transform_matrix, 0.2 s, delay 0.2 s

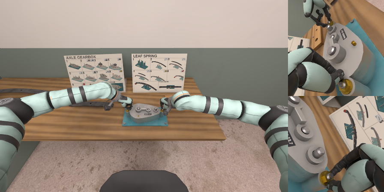R 490 -120 85, 0 0 -100, 93 37 0, 0, tips 8 30 103, 14 50 104, 6 37 54. L 489 97 86, 0 0 -100, -27 96 0, 0, tips 22 -49 97, 14 -45 104, 6 -38 53. Base. Head 0 41. Camera 125 -1 587, 69 0 -73, 0 -100 0
right matrix: -0.372 0.928 0.002 0.490 0.928 0.372 0.001 -0.120 0.001 0.002 -1.000 0.085; gripper: 0.000; thumb: 0.008 0.030 0.103; index: 0.014 0.050 0.104; middle: 0.006 0.037 0.054
left matrix: -0.963 -0.269 0.004 0.489 -0.269 0.963 0.000 0.097 -0.004 -0.002 -1.000 0.086; gripper: 0.000; thumb: 0.022 -0.049 0.097; index: 0.014 -0.045 0.104; middle: 0.006 -0.038 0.053
base: 0.000 0.000 0.000
head: 0.001 0.722

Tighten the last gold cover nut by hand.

right matrix: -0.313 0.950 0.000 0.490 0.950 0.313 0.005 -0.120 0.005 0.002 -1.000 0.085; thumb: 0.017 0.060 0.088; index: 0.020 0.020 0.087; middle: 0.006 0.037 0.053
left matrix: -0.964 0.265 0.001 0.487 0.265 0.964 0.000 0.099 -0.001 0.001 -1.000 0.085; thumb: 0.015 -0.039 0.101; index: 0.014 -0.038 0.103; middle: 0.006 -0.039 0.050
